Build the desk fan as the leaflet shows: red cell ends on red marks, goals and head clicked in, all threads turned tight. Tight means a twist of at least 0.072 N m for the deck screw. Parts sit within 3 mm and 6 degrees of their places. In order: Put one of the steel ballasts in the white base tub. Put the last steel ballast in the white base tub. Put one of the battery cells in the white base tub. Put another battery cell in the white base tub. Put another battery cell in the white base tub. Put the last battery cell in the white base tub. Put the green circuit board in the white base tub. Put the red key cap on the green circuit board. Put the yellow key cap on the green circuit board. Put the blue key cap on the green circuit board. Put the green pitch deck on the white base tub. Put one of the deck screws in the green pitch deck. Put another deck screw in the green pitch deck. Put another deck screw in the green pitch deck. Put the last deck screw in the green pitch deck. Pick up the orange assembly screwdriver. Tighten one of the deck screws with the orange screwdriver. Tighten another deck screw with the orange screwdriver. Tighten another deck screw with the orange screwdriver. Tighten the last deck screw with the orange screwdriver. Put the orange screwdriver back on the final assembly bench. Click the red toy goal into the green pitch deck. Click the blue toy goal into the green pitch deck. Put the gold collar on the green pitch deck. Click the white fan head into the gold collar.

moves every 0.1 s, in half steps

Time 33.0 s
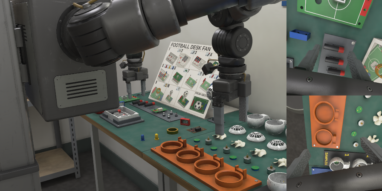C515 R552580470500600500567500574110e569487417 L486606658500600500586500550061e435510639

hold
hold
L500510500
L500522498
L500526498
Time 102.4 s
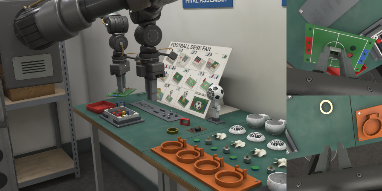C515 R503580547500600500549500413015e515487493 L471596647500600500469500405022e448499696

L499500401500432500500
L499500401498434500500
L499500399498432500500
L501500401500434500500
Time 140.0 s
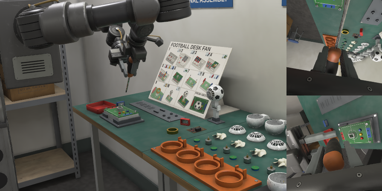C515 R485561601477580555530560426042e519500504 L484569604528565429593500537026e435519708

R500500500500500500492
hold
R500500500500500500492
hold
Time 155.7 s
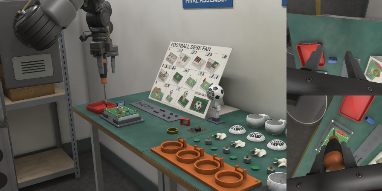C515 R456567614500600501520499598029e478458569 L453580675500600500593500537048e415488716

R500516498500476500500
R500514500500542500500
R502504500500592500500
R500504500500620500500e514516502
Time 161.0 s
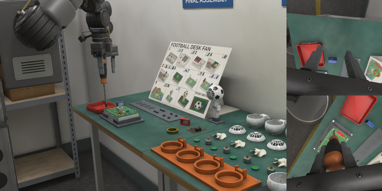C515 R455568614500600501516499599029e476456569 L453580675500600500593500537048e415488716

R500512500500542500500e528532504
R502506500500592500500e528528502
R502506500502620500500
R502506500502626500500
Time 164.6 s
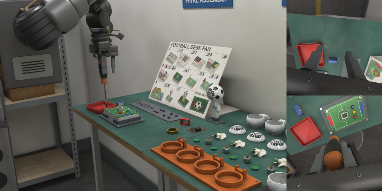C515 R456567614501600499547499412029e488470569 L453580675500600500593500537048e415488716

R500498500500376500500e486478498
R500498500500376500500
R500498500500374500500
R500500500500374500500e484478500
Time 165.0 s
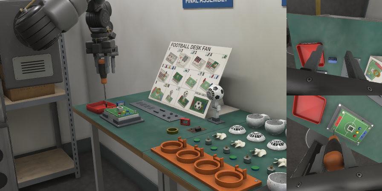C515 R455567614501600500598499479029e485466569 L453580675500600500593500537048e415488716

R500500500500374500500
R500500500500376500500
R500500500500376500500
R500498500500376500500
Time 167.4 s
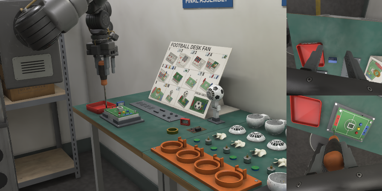C515 R455569614501600500583499444029e487469570 L453580675500600500593500537048e415488716

R502504500500628500500
R500504498500626500500
R500504498500626500500
R500504500500626500500e512522502
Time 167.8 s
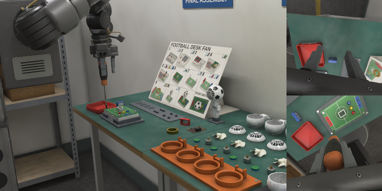C515 R455569614500600499521500402029e490473569 L453580675500600500593500537048e415488716

R500504500500628500500
R500504500500626500500
R500504500500628500500e512524502
R502504500500628500500
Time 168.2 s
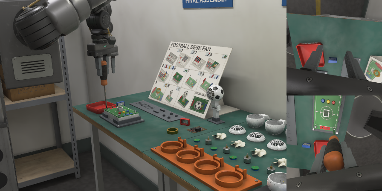C515 R455569614500600500431499428029e492477570 L453580675500600500593500537048e415488716

R502504500500628500500e506510499
R502504500500626500500e500496498
R502504500500618500500
R500496498500578500500
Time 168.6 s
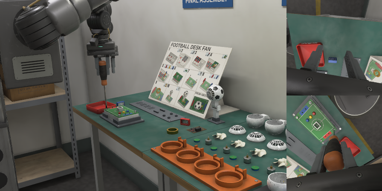C515 R455569614499600500400499505029e492478569 L453580675500600500593500537048e415488716

R500488498500526500500
R502488500500462500500e493480495
R500492500500414500500e488476498
R498498500500392498500e488478500
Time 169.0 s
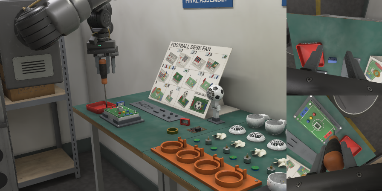C515 R456567614499600500400499491029e492476569 L453580675500600500593500537048e415488716

R498500500500386500500
R500500498500386500500
R502498498500384500500
R502498498500384498500
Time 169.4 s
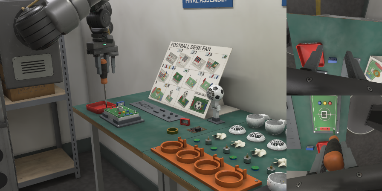C515 R456567614500600499436499423029e490473569 L453580675500600500593500537048e415488716

R500500500500384500500
R498500500500386500500
R500500500500384500500
R500500500500384500500
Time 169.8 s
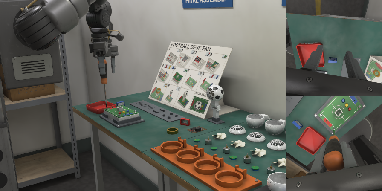C515 R456567614500600499511499401029e488470569 L453580675500600500593500537048e415488716

R500500500500384500500
R500498500500386500500e486478498
R500498500500384500500
R500498500500384500500
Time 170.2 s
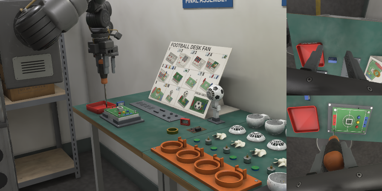C515 R456567614501600500579499439029e485466569 L453580675500600500593500537048e415488716

R500500498500392500500
R500508500502430500500
R500516500502476500500
R500514500500534500500e501510506
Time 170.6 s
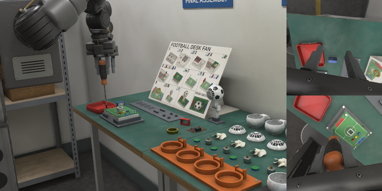C515 R455569614501600500599500485029e484465569 L453580675500600500593500537048e415488716

R500504500500576500500e504510502
R500504500500598500500
R500504500500602500500
R502504500500604500500
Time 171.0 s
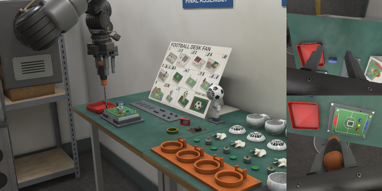C515 R455569614501600500574499433029e486468570 L453580675500600500593500537048e415488716

R502504498500602500500e512518502
R502504498502588500500
R500504500500574500500
R500504500500568500500
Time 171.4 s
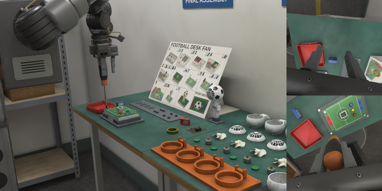C515 R455569614500600500523500403029e488471569 L453580675500600500593500537048e415488716

R500504500500562500500
R500504500500542500500
hold
hold
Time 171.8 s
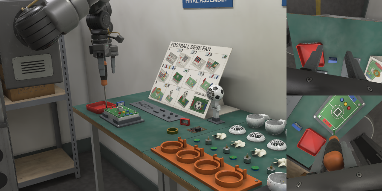C515 R455569614500600499495499400029e489472570 L453580675500600500593500537048e415488716

hold
R500504500500494500500
R500504500500486500500
R500502500500488500500
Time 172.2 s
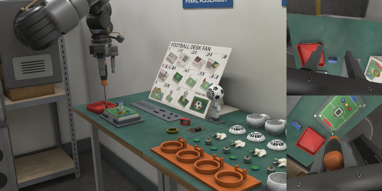C515 R455569614500600499501499400029e489472570 L453580675500600500593500537048e415488716

R500496500
R500490500
R500482500502492500500
R502482500500452500500e489474493
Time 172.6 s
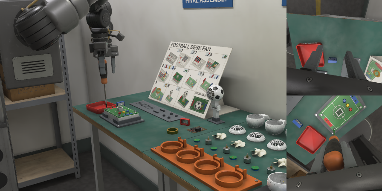C515 R455567614500600500506500400029e489471569 L453580675500600500593500537048e415488716

R506486501500408498500e482468496
R511490506500380498500e482470496
R515492510500376500500e486476496
R521492513500376500500e486478496
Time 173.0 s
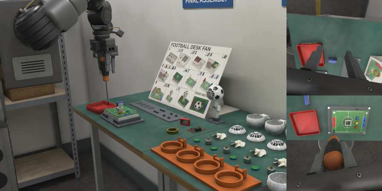C515 R458565615501600500576499435029e485465568 L453580675500600500593500537048e415488716

R523494513500376500500e486478496
R526494514500376500500e486480496
R528496514500376500500e486482498
R528498516500376498500e484482500
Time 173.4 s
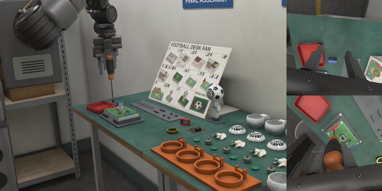C515 R463564618501600500599499516029e482461568 L453580675500600500593500537048e415488716

R528500516502376498500e482484502
R526500515500376500500
R526500515500376500500
R523502513500376500500e495500505
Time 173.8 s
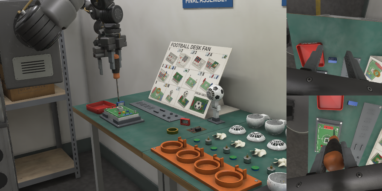C515 R469564622500600501552499585029e479458568 L453580675500600500593500537048e415488716

R517504510500376500500e501506504
R511508506500376500500e505510505
R509508505500382498500e497504506
R506506503500422498500
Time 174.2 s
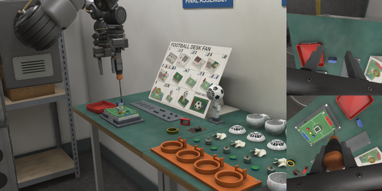C515 R471566623500600501473499596029e479459569 L453580675500600500593500537048e415488716

hold
R498498498500494500500
hold
hold
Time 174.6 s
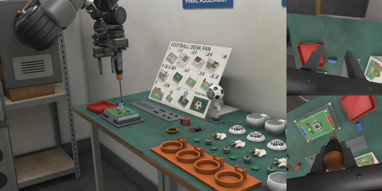C515 R471566623500600501467499594029e479459569 L453580675500600500593500537048e415488716

R500500500
hold
R498504500
R498508498500502500500
R498514498
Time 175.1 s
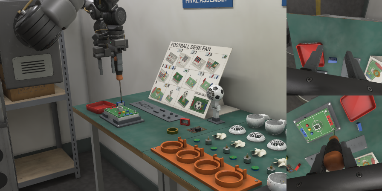C515 R471567623500600501468499595029e479460570 L453580675500600500593500537048e415488716

R500514500500506502500
R500510500500544502500
R500506500500588500500
R500506500500614500500
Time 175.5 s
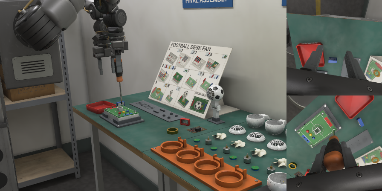C515 R471568623500600501496499600029e481462570 L453580675500600500593500537048e415488716

R502504500500620502500
R502506500502622502500
R500506500502620500500e520524499
R500504500500620500500
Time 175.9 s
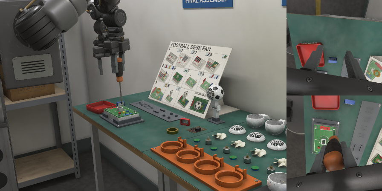C515 R471568623500600501570499571029e486467569 L453580675500600500593500537048e415488716

R500504500500622500500
R502506500500624500500
R502506498502622500500
R502506498502620500500
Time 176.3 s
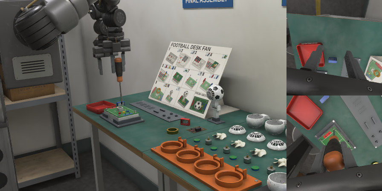C515 R471568623501600500600499495029e489472569 L453580675500600500593500537048e415488716

R500504500502620500500e516526500
R500506500500620500500
R500506500500622500500
R500506500500624500500
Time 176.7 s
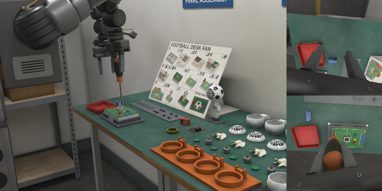C515 R471568623501600500564499423029e492477570 L453580675500600500593500537048e415488716

R502506500502622502500e504510501
R502504500502620502500
R500504500502622500500e500500498
R500506500500620500500e500502500
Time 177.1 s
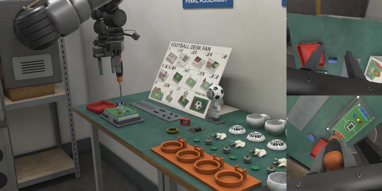C515 R471568623500600499485500401029e493479569 L453580675500600500593500537048e415488716

R500504500500620500500e502504500
R500504500500622500500e502502500
R500506500500622500500
R500506500500622500500e502500498
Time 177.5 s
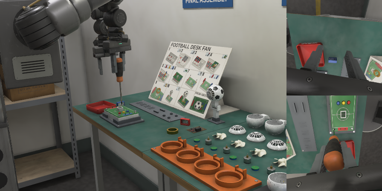C515 R471568623500600499417499444029e493479569 L453580675500600500593500537048e415488716

R500504500500622500500e502502498
R500504500500620500500
R500504500500614500500
R502496500502574502500
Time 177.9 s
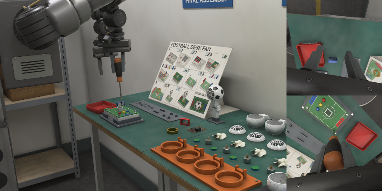C515 R471568623500600500402500522029e494481569 L453580675500600500593500537048e415488716

R502488500502526502500
R500488500500458500500
R498494500500408498500
R498498500500382498500
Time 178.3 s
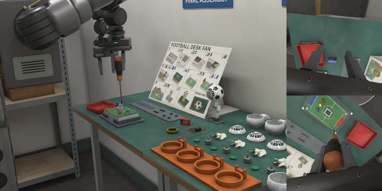C515 R471567623499600500400499506029e494480569 L453580675500600500593500537048e415488716

R500498498500376500500
R500498498500374500500
R500500498500376500500e482470502
R500500500500374500500
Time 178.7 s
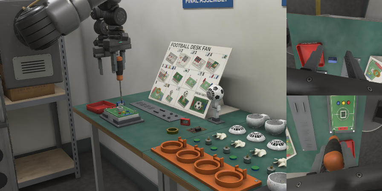C515 R471567623499600500431499428029e492475569 L453580675500600500593500537048e415488716

R500498500500374498500
R500498500500374498500
R500500500500374500500e480472501
R500500500500374500500
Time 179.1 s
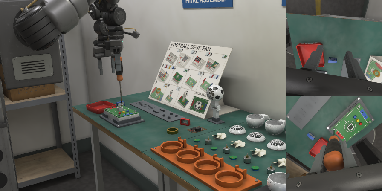C515 R471567623500600499511499401029e488470569 L453580675500600500593500537048e415488716

R500498500500376500500
R500498498500376500500
R500498500500374500500e476470501
R500500500500374500500
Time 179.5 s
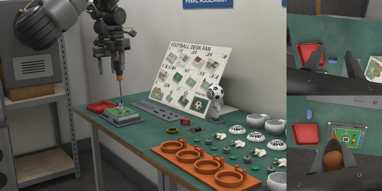C515 R471567623501600500583499444029e484465569 L453580675500600500593500537048e415488716

R500500500500374500500
R500500500500376500500e492488499
R500498500502376500500e498494498
R500498500502374500500e504500497
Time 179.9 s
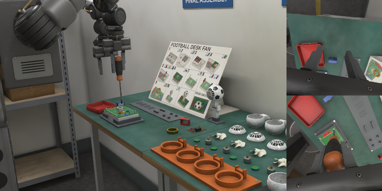C515 R471567623501600501596499527029e481461570 L453580675500600500593500537048e415488716

R500500498500374500500e500498498
R500500498500374500500e500500500
R500500500500382500500e500500500
R500508500500422500500
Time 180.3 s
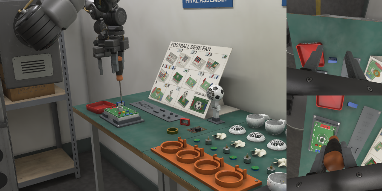C515 R471567623500600501543499590029e481461569 L453580675500600500593500537048e415488716

R500514500
R500512500500494500500
hold
hold
